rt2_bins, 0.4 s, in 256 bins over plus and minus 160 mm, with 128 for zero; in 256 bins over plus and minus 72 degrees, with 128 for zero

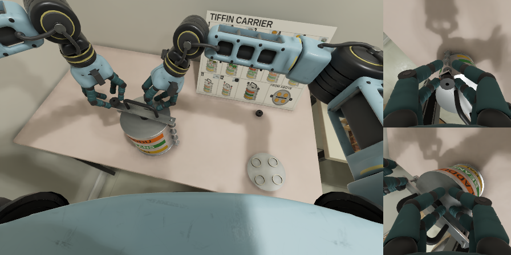R 406 112 175, -12 51 -85, 20 -83 -52, 4, tips 19 -10 131, 19 10 131, -19 11 131, -19 -10 132. L 410 239 195, -1 0 -100, 67 -74 -1, 13, tips 19 15 130, 19 -14 130, -19 -19 132, -19 20 132. Base. Head 0 63. Camera 116 1 575, 45 0 -89, 0 -100 0

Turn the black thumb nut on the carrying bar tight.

0 128 128 128 128 128 128 227 128 128 128 128 128 128 128 127 128 128 128 128 129 126 128 128 127 115 181 128 134 129 128 121 129 128 120 128 128 135 128 128 128 128 128 128
